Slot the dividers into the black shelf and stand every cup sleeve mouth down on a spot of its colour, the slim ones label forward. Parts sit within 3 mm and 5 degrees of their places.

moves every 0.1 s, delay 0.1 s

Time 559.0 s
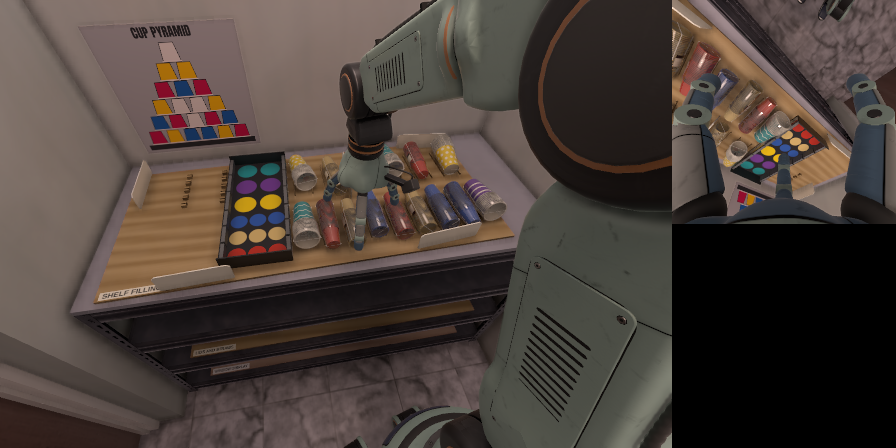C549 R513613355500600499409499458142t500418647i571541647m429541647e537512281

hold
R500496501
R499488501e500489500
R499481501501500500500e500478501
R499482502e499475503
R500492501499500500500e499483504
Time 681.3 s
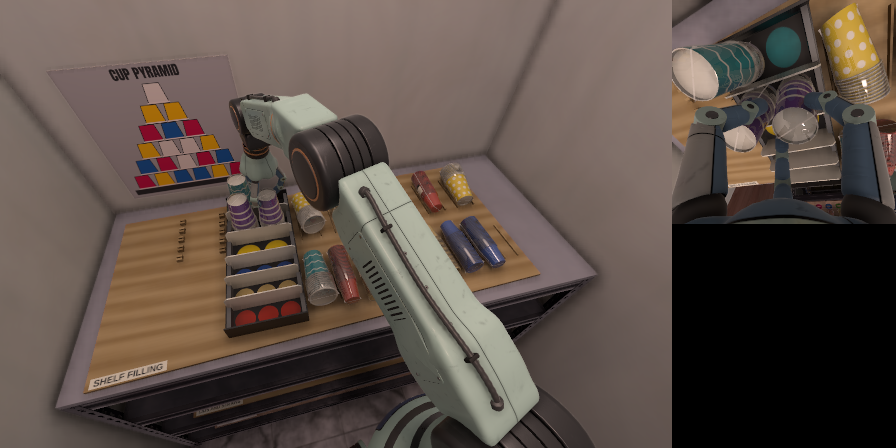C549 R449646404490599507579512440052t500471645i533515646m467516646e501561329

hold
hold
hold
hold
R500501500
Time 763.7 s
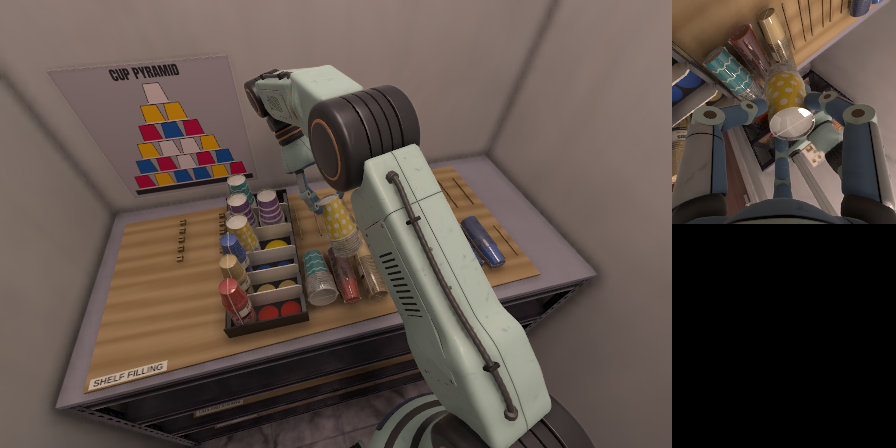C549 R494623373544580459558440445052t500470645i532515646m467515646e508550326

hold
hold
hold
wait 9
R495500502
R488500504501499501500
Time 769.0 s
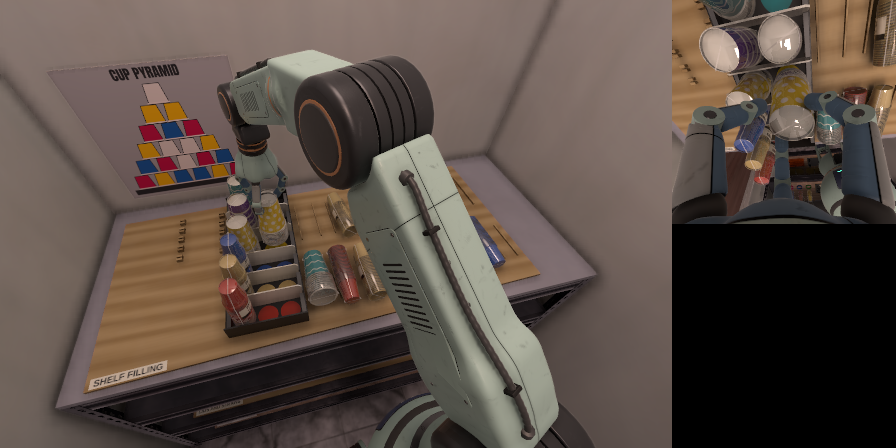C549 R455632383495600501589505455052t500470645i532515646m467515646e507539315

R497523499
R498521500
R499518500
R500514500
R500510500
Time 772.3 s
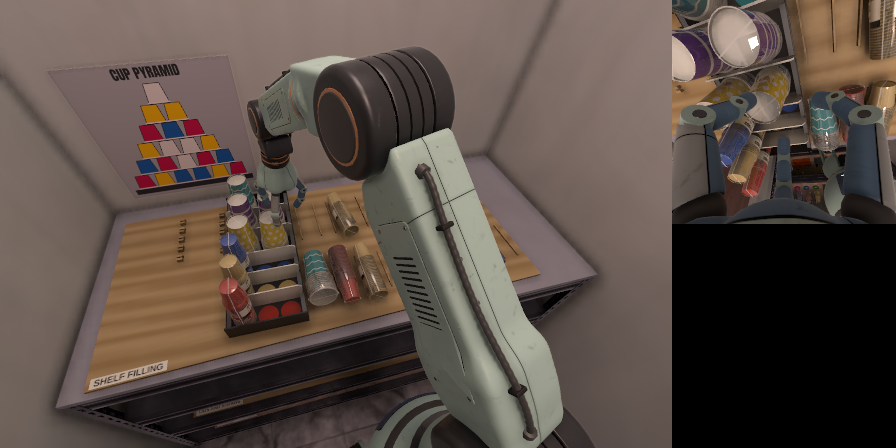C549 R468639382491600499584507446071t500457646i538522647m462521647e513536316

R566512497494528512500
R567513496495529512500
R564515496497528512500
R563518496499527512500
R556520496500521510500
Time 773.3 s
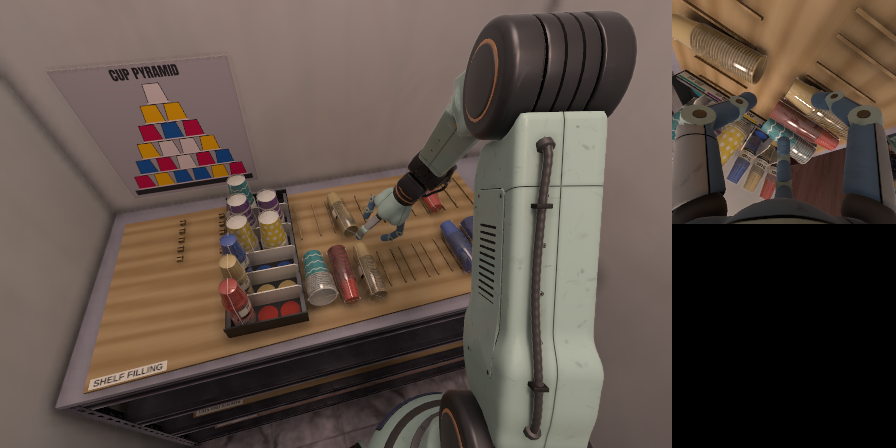C549 R524657380459590510517519403070t500457646i537522647m462521647e545531320

R498504500500500500500
hold
R500500500
hold
R500501500t500505500i496497500m505498500
R498505501
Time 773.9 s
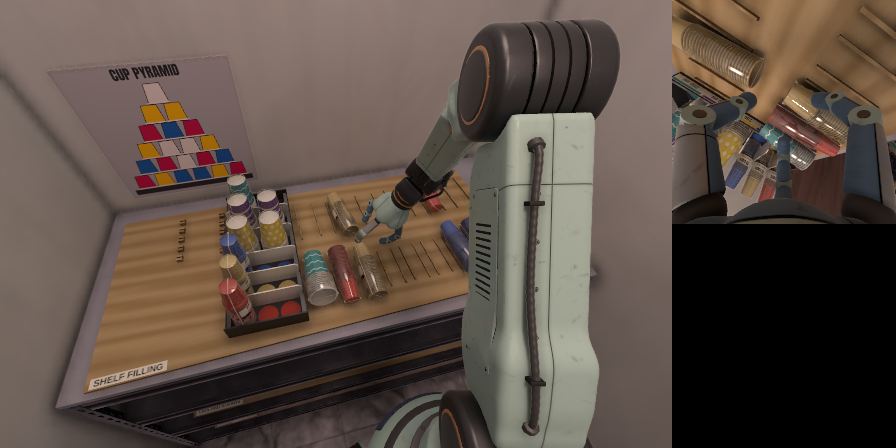C549 R523659380459591510518519403069t500458646i536521647m463521647e545533321

R496511501t500505500i495497500m505498500
R493519502t500502500i497498499m503498499
R491526503t500506499i492496498m508495498
R491525503500501500500t500502499i497499499m503498499
R493521502t500505499i494497499m506496499
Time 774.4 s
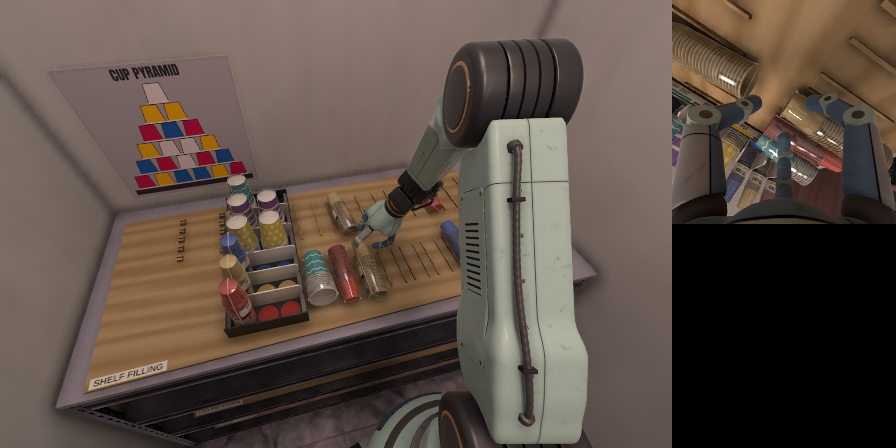C549 R520669381459591510518518403053t500465646i529517646m471517646e544538326

R495514502t500498501i503502501m497502501
R497509501
hold
R499501500
hold
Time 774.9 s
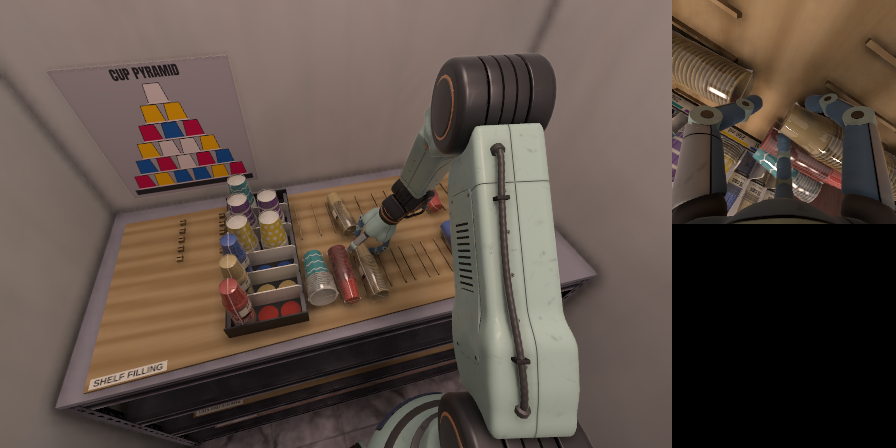C549 R518674382459591510517519403056t500464647i531518646m469518647e542543330

hold
R500500500500498500500t500506500i495497500m505497500
R500500501t500502500i499499500m502499500
R499500501500499500500t500505499i494496499m506496499
Rt500505500i496498500m504497500
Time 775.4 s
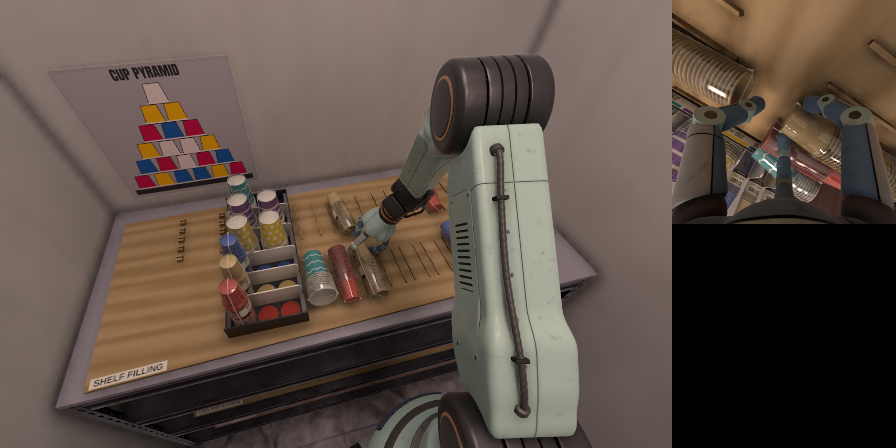C549 R518674382459591509519519404050t500467647i529517646m472517646e542543330

Ri496498500
R500501500t500504500i501501500m499501500
Rt500501499i498500499m503499499
Rt500503499i493497498m507497498
Rt500503499m508496498
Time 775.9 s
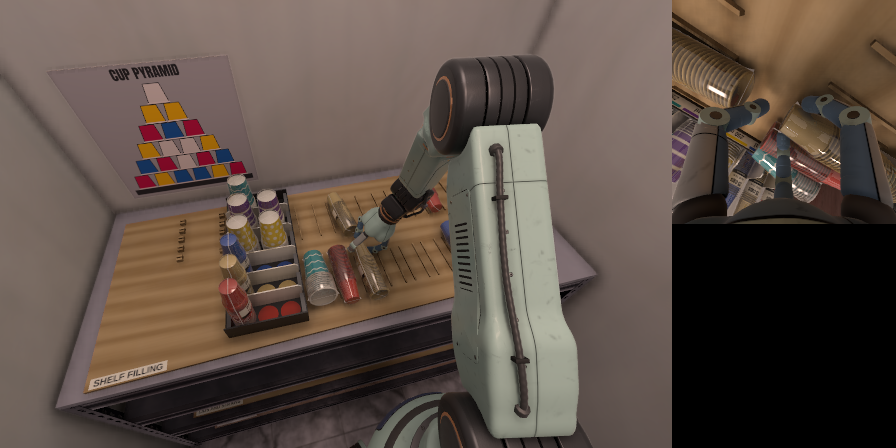C549 R517675382459591509519519404044t500473646i528515646m472515646e542543331

hold
R500496499500499501500m507498498
R501492498500497502500
R502484496500494505500
R502477493500491507500
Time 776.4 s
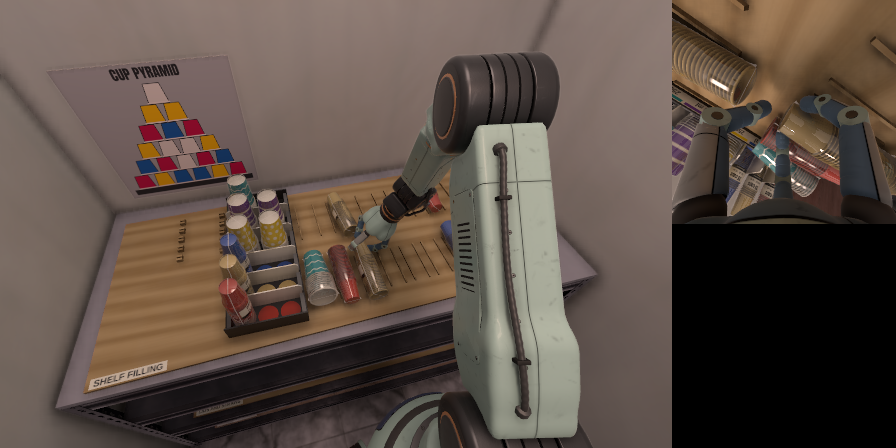C549 R518672381456590508522519404040t500475645i527513646m474513646e543542330

R503468487498484507500
R504462481496477504500
R504461474493469496500
R502465467490464487500
R503472461491464478500
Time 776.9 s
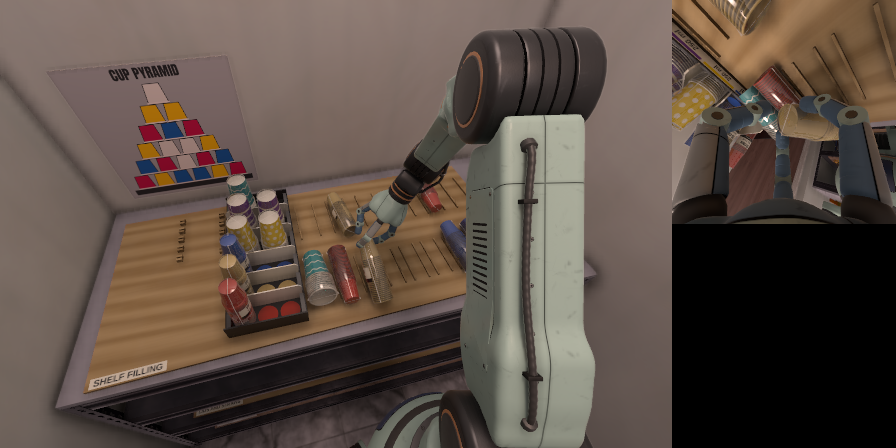C549 R519653370456588482559513420040t500475645i527513646m474513646e545535323

R504478457494467471500
R505485454497473466500
R506492454501479464500
R507495458506486468500
R507495465509492475500
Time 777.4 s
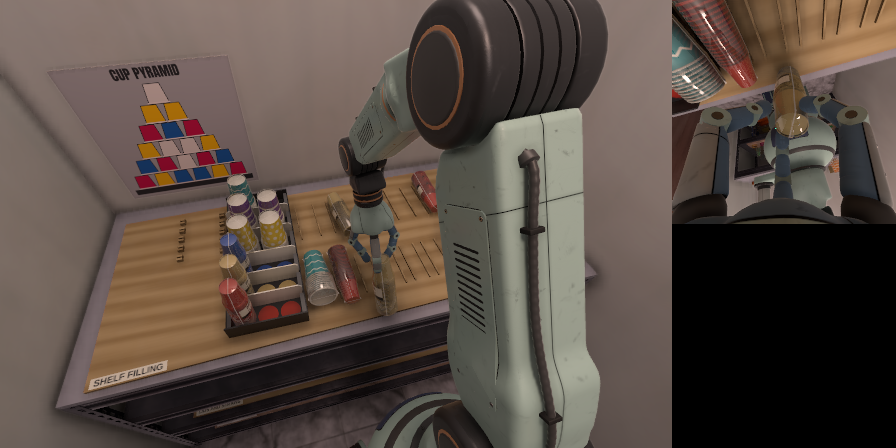C549 R524644346524592469584465458039t500475645i527513646m474512646e530525309

R506484476507496486500
R504471486502499495500
R502462493
R500461498
R500470500
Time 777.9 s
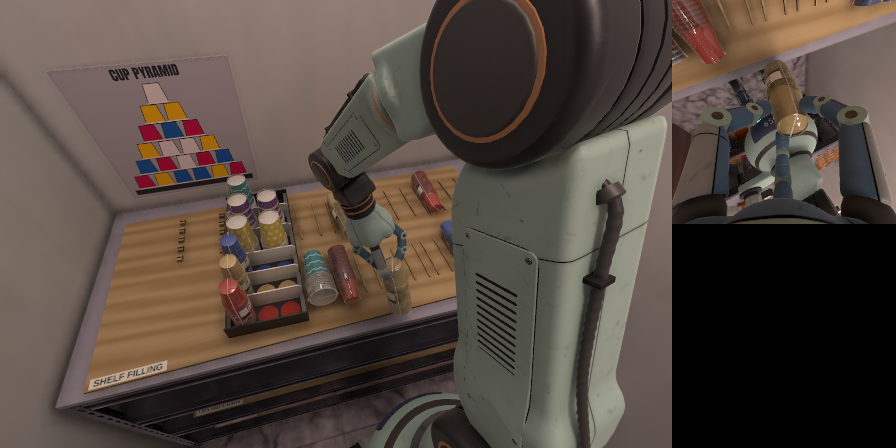C549 R527630336541588478578453459039t500475645i527513646m474512646e529517294

R500481500
R500491500
hold
hold
hold
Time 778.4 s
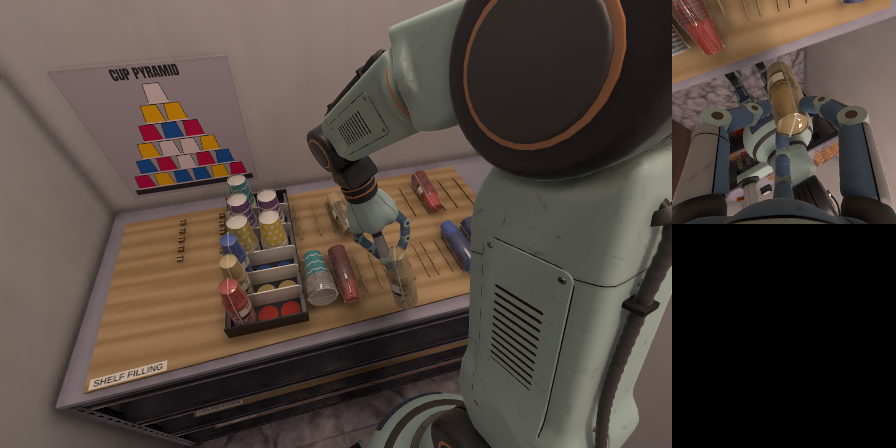C549 R527623336541588478578453459039t500475645i527513646m474512646e531514288

hold
hold
hold
hold
hold
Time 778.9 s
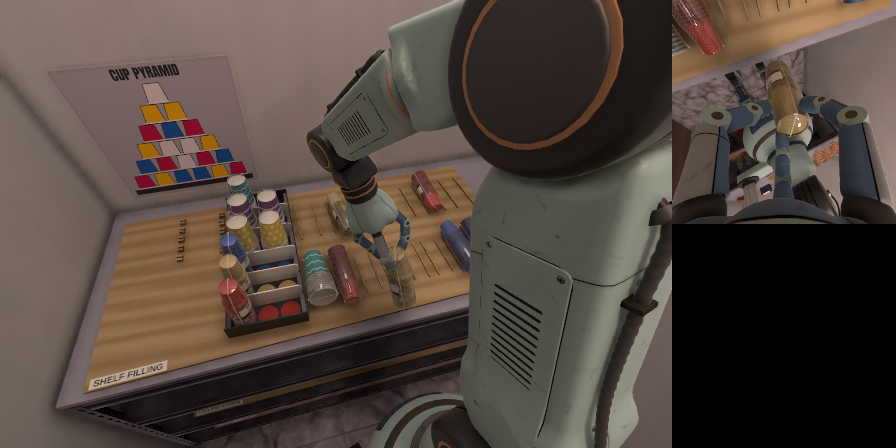C549 R527623336541588478578453459039t500475645i527513646m474512646e531514288

hold
hold
hold
hold
R493500501500499500500
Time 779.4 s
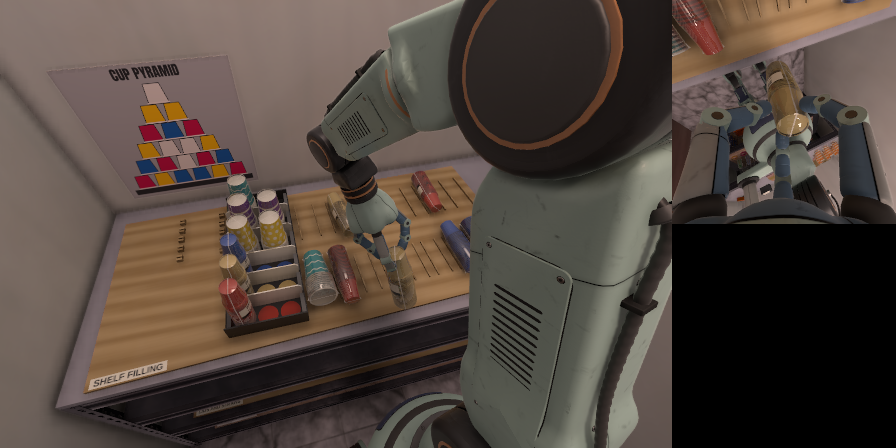C549 R527623336541588478578453459039t500475645i527513646m474512646e531514288

R485499501500496500500
R473498497501487501500
R464496492501476503500
R464495485500463504500
R468495481500453505500
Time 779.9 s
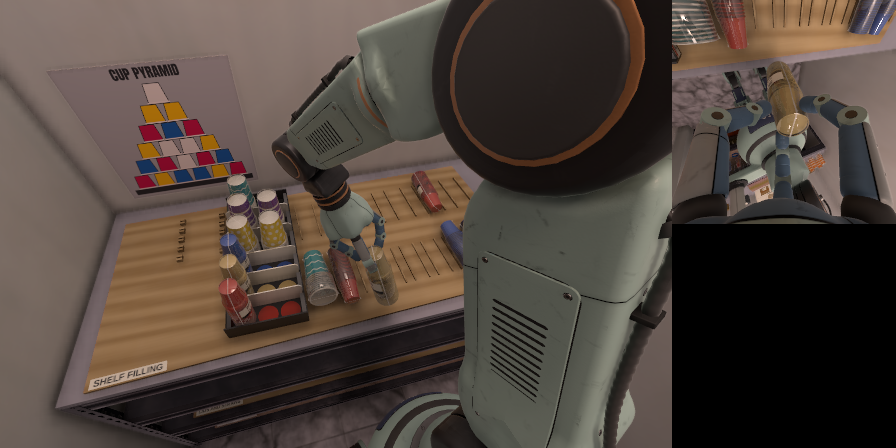C549 R513622334544590494589456489039t500475645i527513646m474512646e529513283

R475495481499449506500
R482495485497449506500
R485495491496449505500
R486495495496448505500
R487496500495449504500
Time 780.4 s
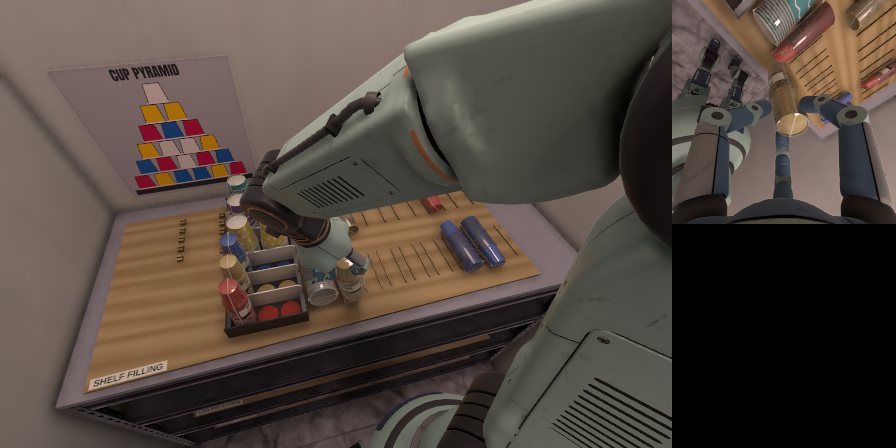C549 R501619328523594525560466572039t500475645i527513646m474512646e540508267

R487496505494450502500
R484496511494448501500
R482497514494448500500
R478497518494448499500
R475497520495448498500
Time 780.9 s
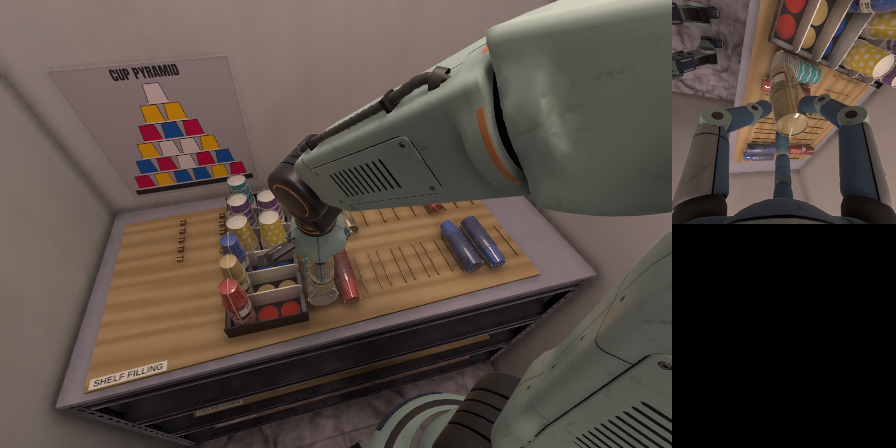C549 R492618332498597523482477596039t500475645i527513646m474512646e543508264

R471498520495448497500
R467498519496448496500
R462499519497449496500
R457500517498453496500
R457503514499466497500
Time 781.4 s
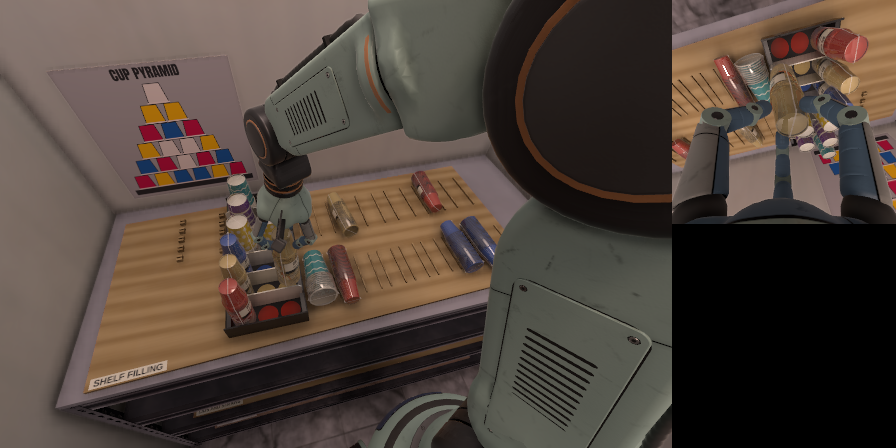C549 R471617343489599506406488533039t500475645i527513646m474512646e528513282

R463505509500481498500
R478509505500491499500
R490512502
R498510501501500501500
R500506500
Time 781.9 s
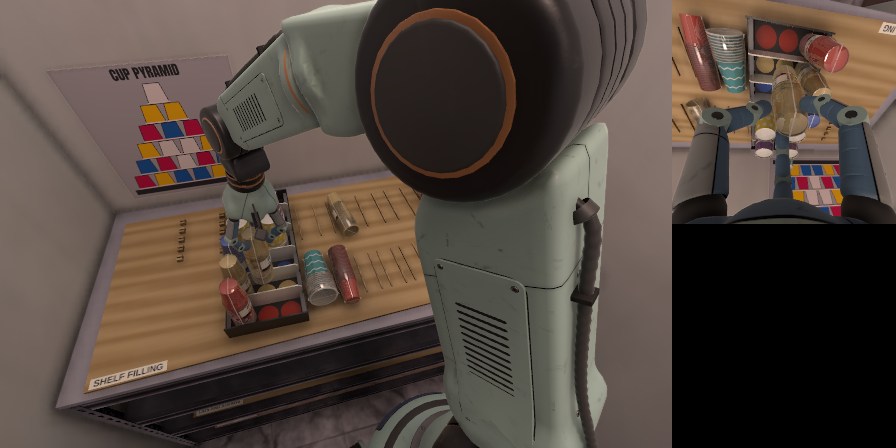C549 R460621346491600503402490515039t500475645i527513646m474512646e520517289

hold
R500501500
hold
hold
hold
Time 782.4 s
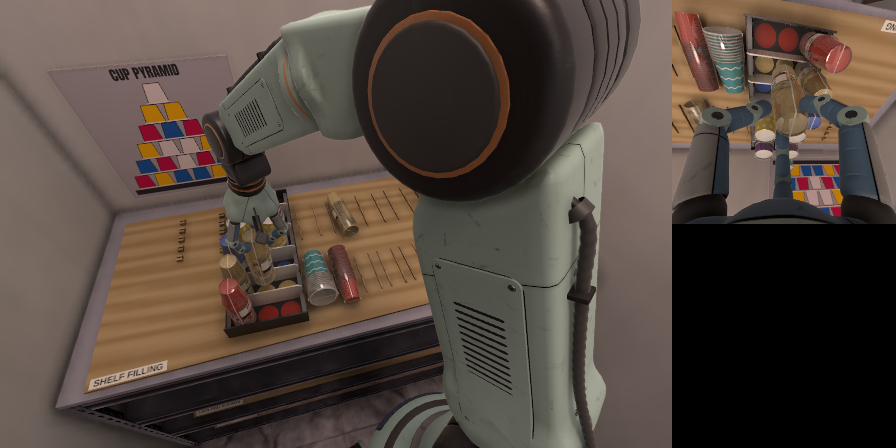C549 R460622346490599504402490516039t500475645i527513646m474512646e519517289

hold
hold
hold
hold
hold
hold
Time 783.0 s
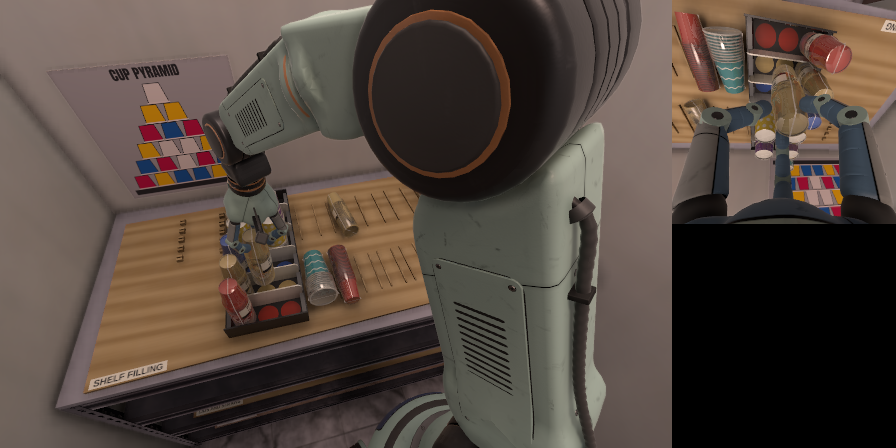C549 R460622346490599504402490516039t500475645i527513646m474512646e519517289

hold
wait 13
R498507499
R497516498500500499500
R495521498
R494523499500500498500
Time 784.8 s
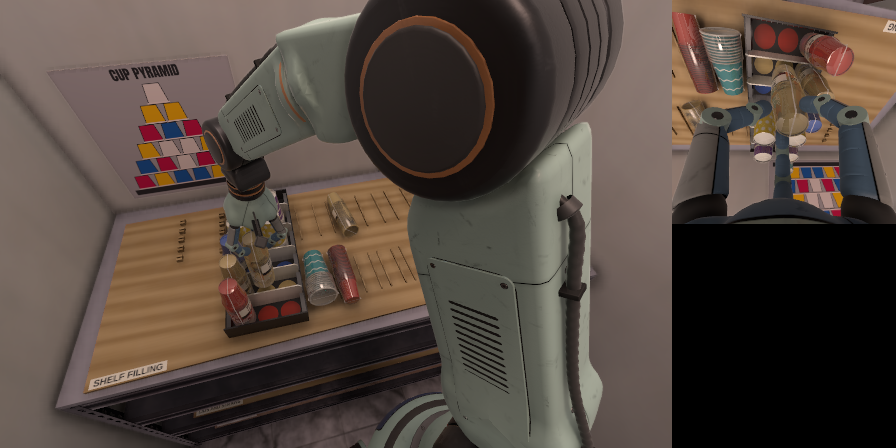C549 R459626346491599504402490516039t500475645i527513646m474512646e518518290

R495523500
R497521500
R499517500
R500514500
R500509500
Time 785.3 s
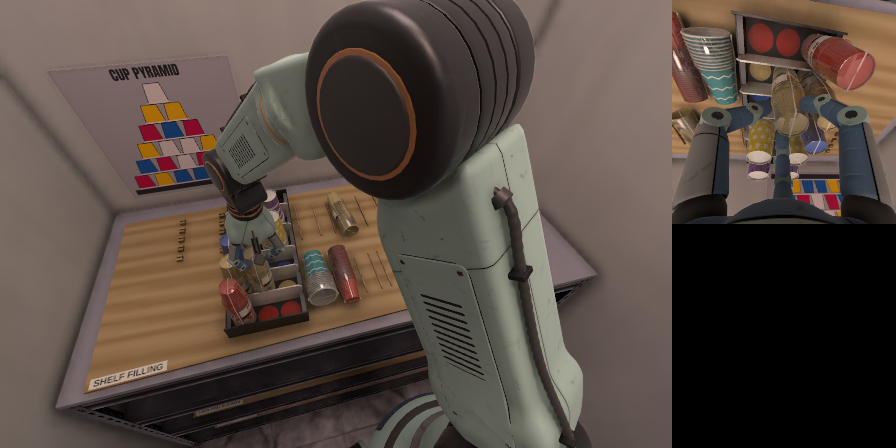C549 R457638346493600504402492516039t500475645i527513646m474512646e512523295

R500506500
R501503500
R501501500
R500500500
hold
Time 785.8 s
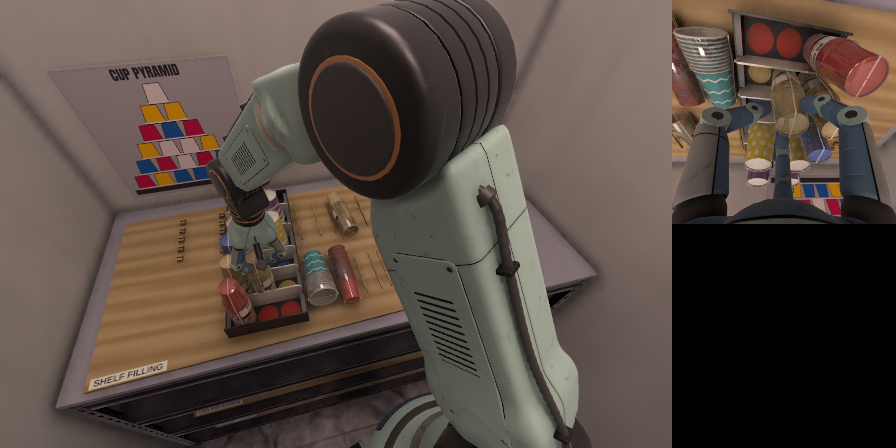C549 R458641346493600504402492516039t500475645i527513646m474512646e511524296

hold
hold
hold
R500501500m506499499
R500503500t500496500i497501499m502501499
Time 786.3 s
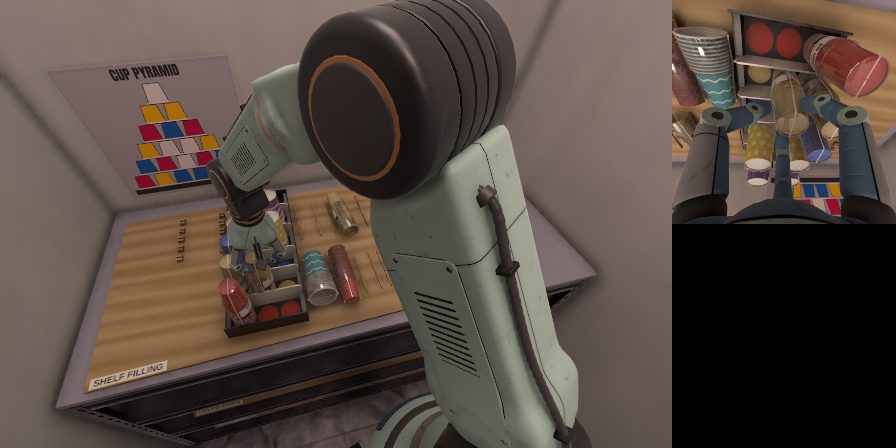C549 R457641346493600504402492516039t500475645i527513646m474512646e511524296

R501502500t500492501i502504500m498504500
Rt500490501i504505500m496505500
Ri504504501m496505501
hold
Ri501501500m499501500
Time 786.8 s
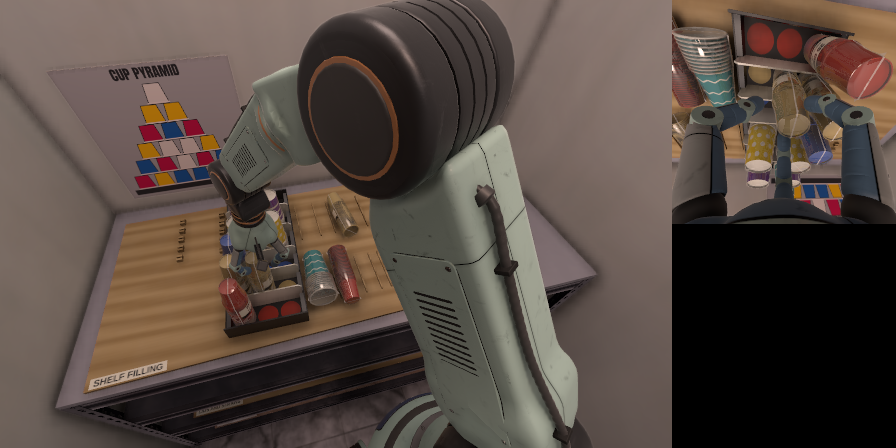C549 R458642346492600504402492516053t500465646i530517646m470517646e511524296

hold
hold
R500495500
R501490500
R506484500
R515482501
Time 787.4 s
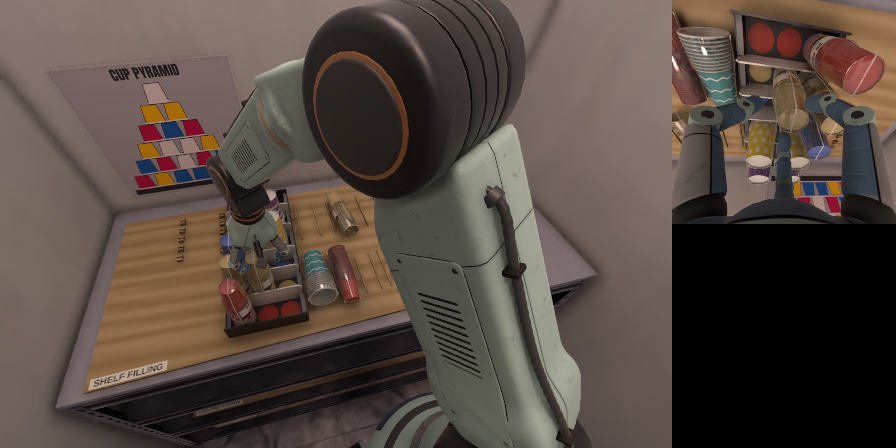C549 R458638346492600504402492515054t500465646i531518646m470518646e512523296

R531486504499501500500
R547492507499503500500
R557497508498506500500
R560501508497509500500
R563504508495512499500
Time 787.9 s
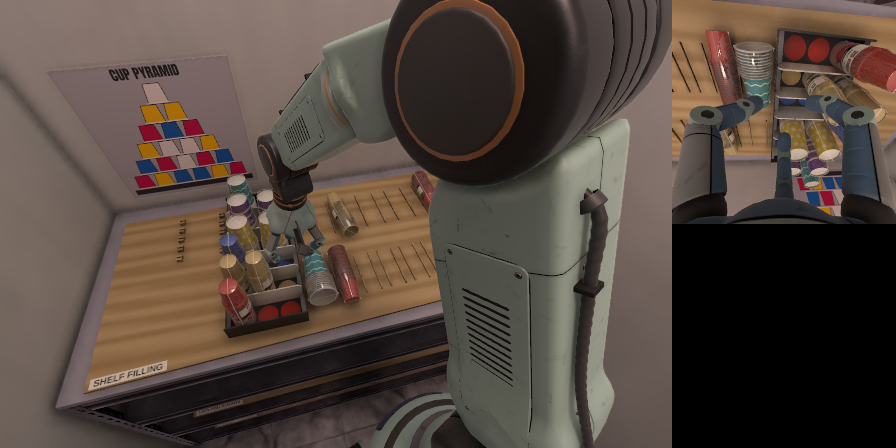C549 R484633349492600502403491524054t500465646i531518646m470518646e526516291

R563505508494514499500
R563507509494516500500
R562507509494516501500
R562508508494516501500
R562508508495516501500
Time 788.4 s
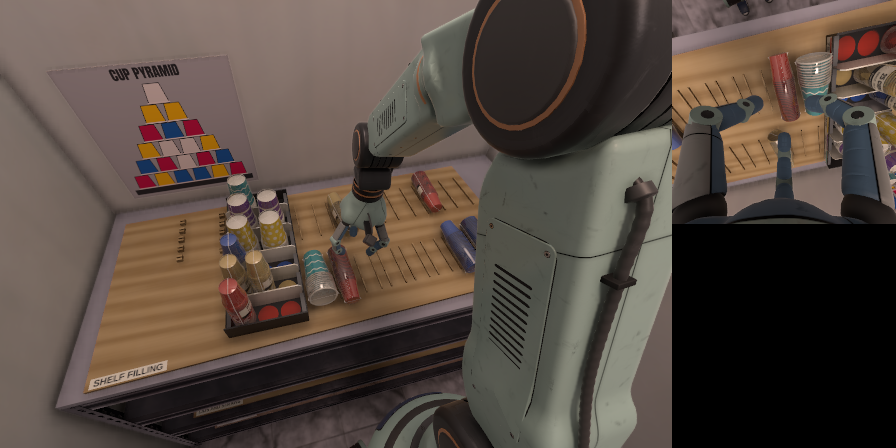C549 R514636353489599494413494549054t500465646i531518646m470518646e535515293

R563508508495515501500
R562508508495515501500
R563508509495516502500
R563508509495516502500
R562509508495515502500
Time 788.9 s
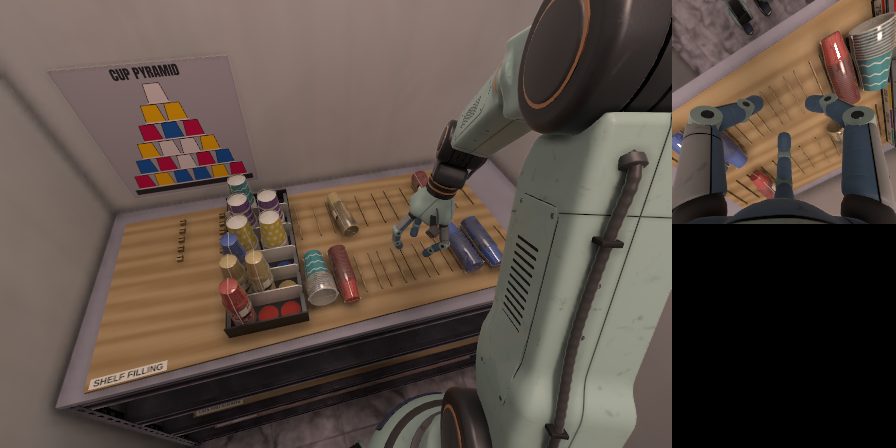C549 R552641358481597488434496575054t500465646i531518646m470518646e550520304

R563509508495515503500
R563508508496516503500
R563509508496516503500
R562510508496515504500
R563510508497515504500
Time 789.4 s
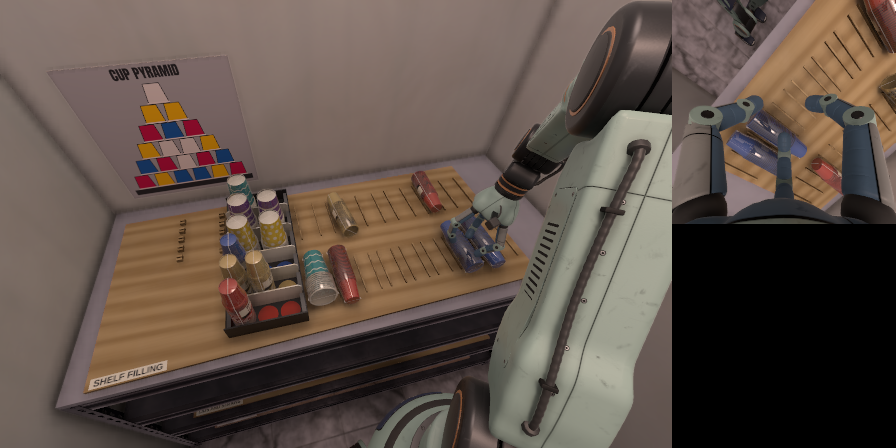C549 R583645362471595487456499590054t500465646i531518646m470518646e566527312

R561511508498512503500
R560513507498509502500
R553516506499506501500
R543518505500504500500
R525518503
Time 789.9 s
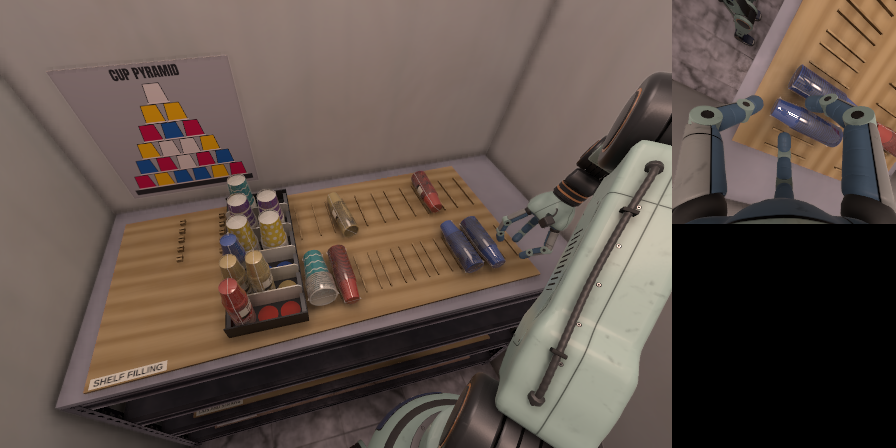C549 R614652366463592489473500596054t500465646i531518646m470518646e588544318

R510518501
R500514500
R498509500
R498504500500500500500
hold
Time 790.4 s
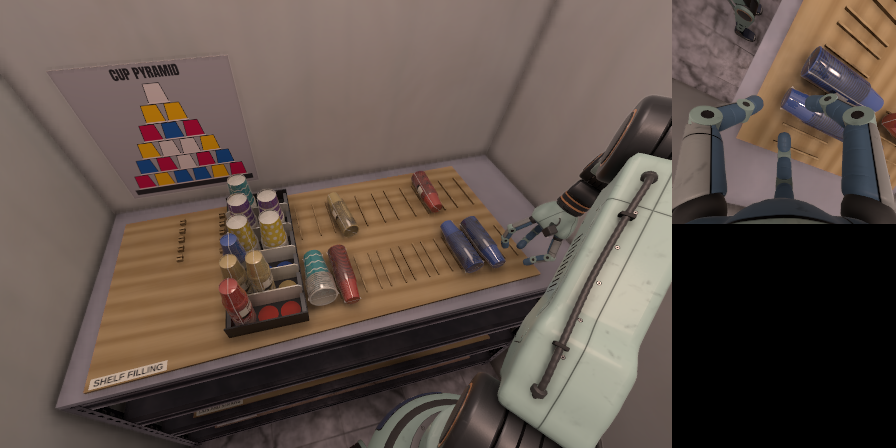C549 R619660366463592490474500597054t500465646i531518646m470518646e594551320

hold
R498505500t500499500i501500500m498500500
R496511500
R494520499
R492526498
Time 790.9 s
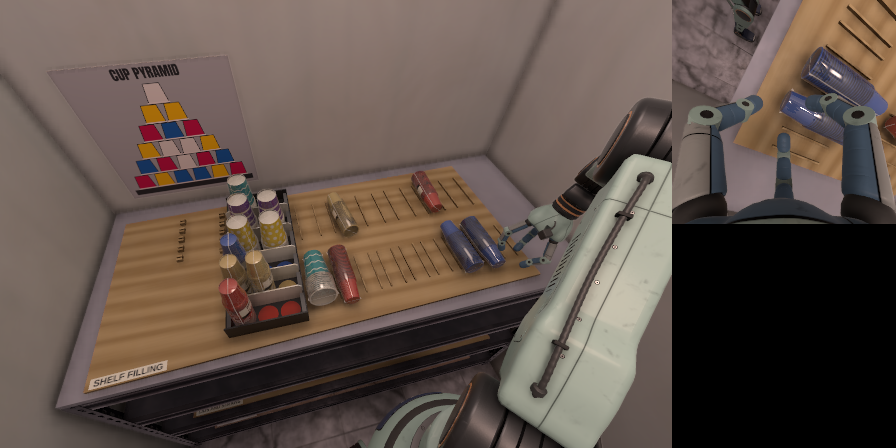C549 R617663366463592490474500597056t500464646i531518646m468518646e594552321

R492526498
R493520498
R495514499
R497509499
hold
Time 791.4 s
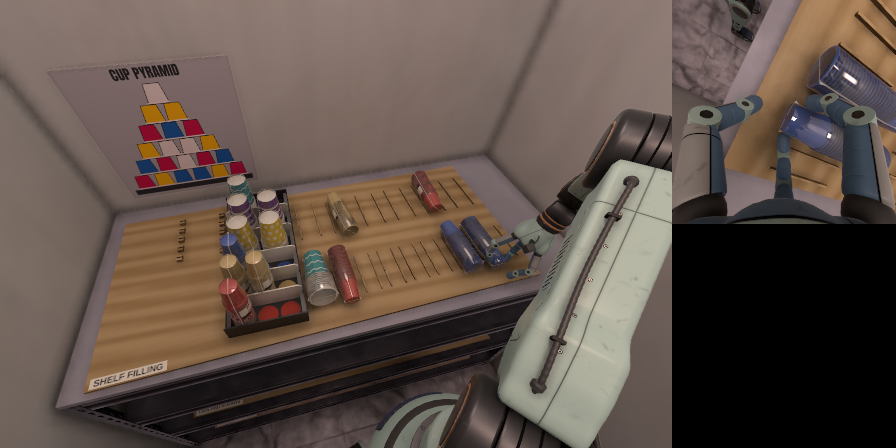C549 R614675365463592490474500597057t500464646i532518646m468518646e594557324

R500501500
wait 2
Rt500505500i495497500m505498500
Rt500504500i498499500m502499500
Rt500504499i495497499m506497499
Rt500504500i497498500m503498500
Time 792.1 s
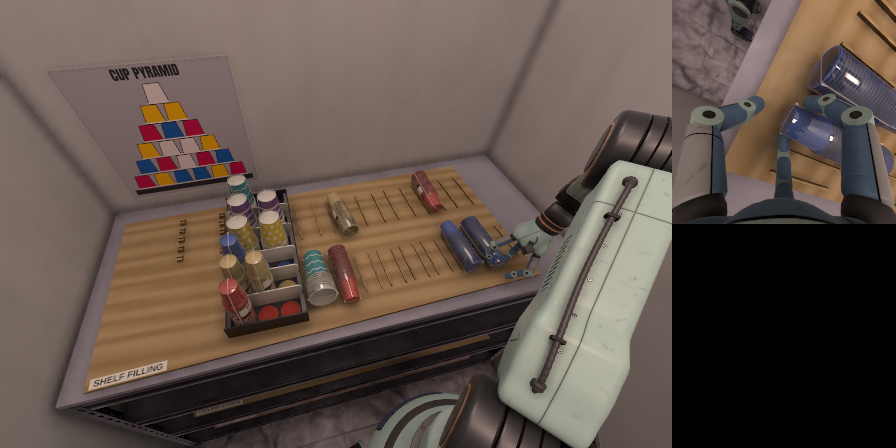C549 R614675365463592490474500597050t500467646i529517646m471517646e594557324

R500501501i496498500m504498500
Rt500503501i501501501m499501501
Rt500504500
Rt500501500i497500500m502499500
Rt500503499i492496498m507496498
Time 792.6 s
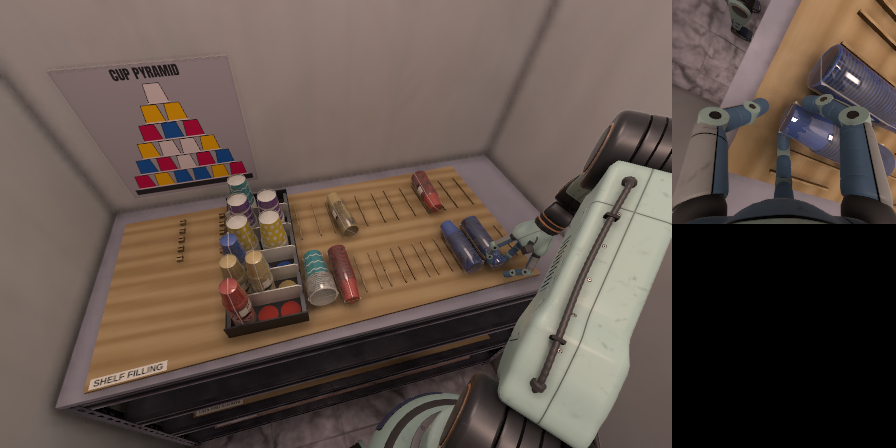C549 R614675365463592490474500597046t500472647i529515647m472516647e594557325

Rt500502499m508496498
R500496500500501500500t500504499i492496498m508496498
R499490501500503500500
R498480505499506499500
R496471509499508498500
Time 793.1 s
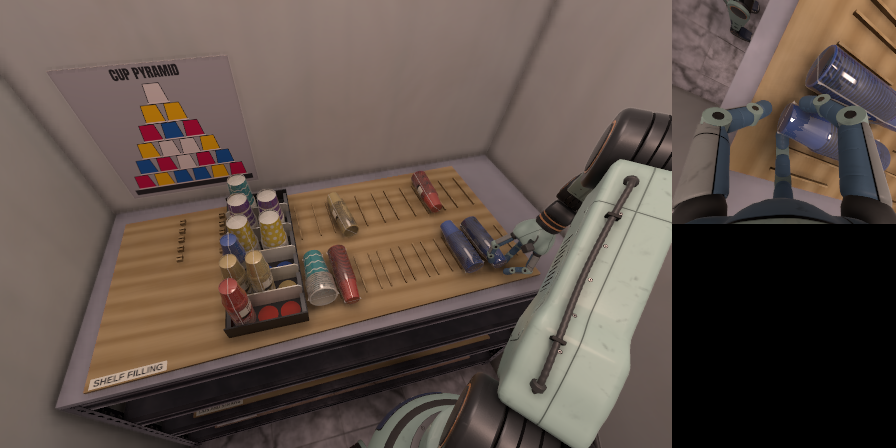C549 R613672366463592491477501597039t500477645i527512646m473513646e593554324

R493462517501512496500
R490458524504515495500
R487459532508516493500
R486465537512515490500
R485473542513513488500
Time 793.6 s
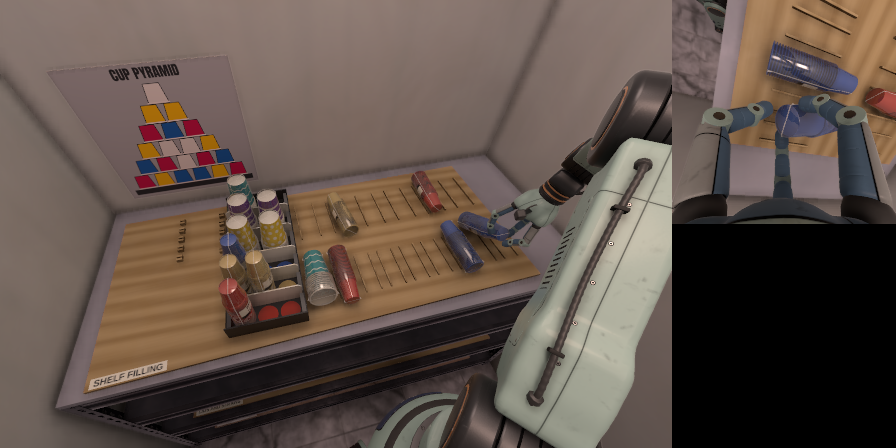C549 R609654377470595504500496600038t500477645i526512646m473512646e584542319

R483480546513511487500i493499498
R483488549512508485500
R485493546510504485500
R489486535506502490500
R493474523502501495500
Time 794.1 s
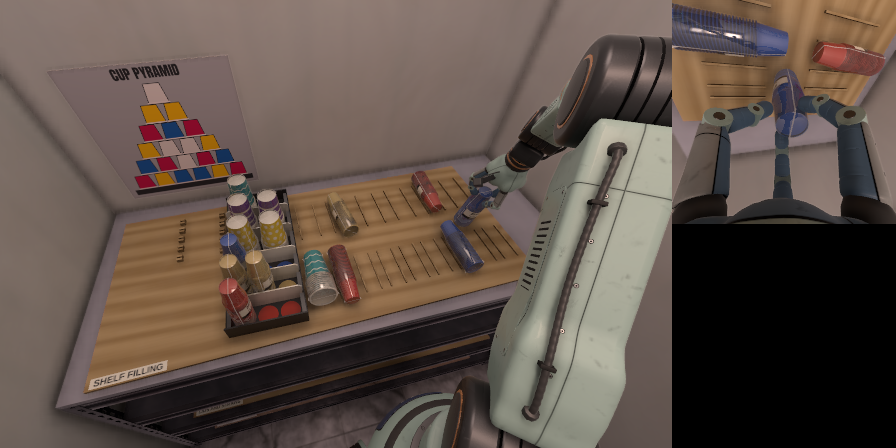C549 R602644402498596528513472595038t500477645i526512646m473512646e570535320

R498462511
R500457502
R500465499
R500478500
R500490501
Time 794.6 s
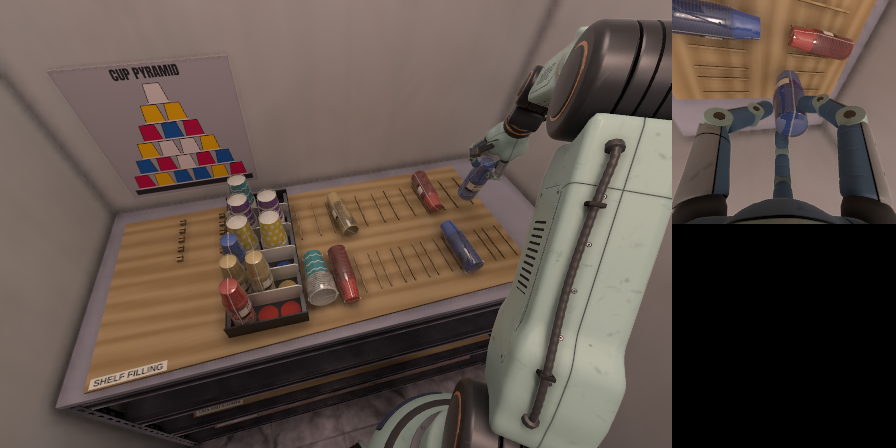C549 R600625409503595530512470595038t500477645i526512646m473512646e566531317

R500497500
hold
hold
hold
hold
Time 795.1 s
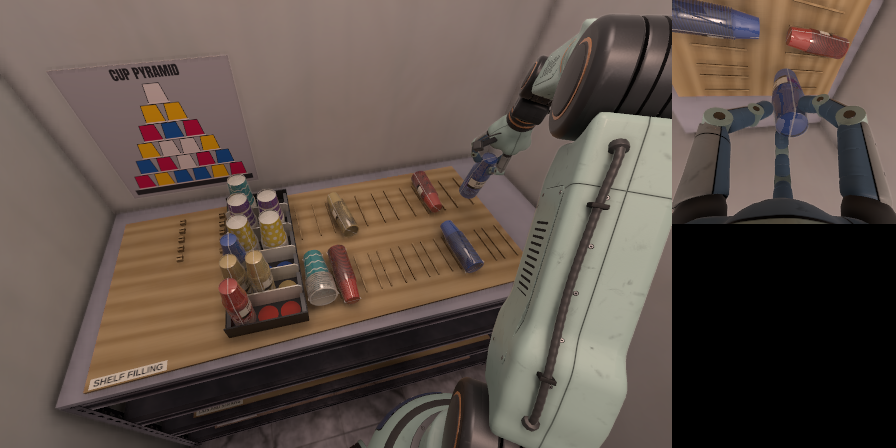C549 R600623409503595530512470595038t500477645i526512646m473512646e565530316

hold
R494500497
R485499493500499500500
R471498487500497500500
R458497481499495500500
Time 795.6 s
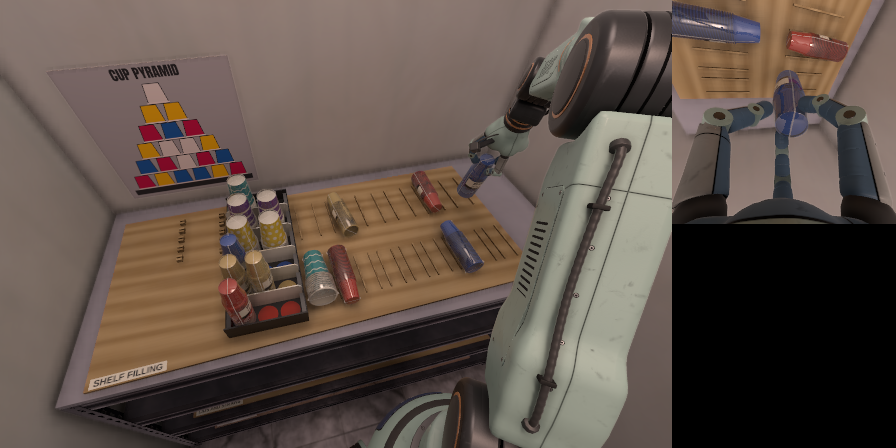C549 R597623407503595530512470595038t500477645i526512646m473512646e564529314

R448496477497489500500
R443495475495482500500
R443494477494478500500
R440494478493474500500
R439494479493473499500
